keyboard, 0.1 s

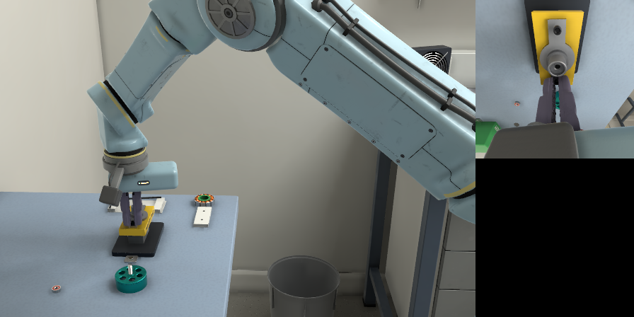R -176 439 782, -1 100 0, 99 1 16, 5. Base. Camera 502, 0 40 92, 100 1 0

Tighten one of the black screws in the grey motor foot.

> w1 e13 x5
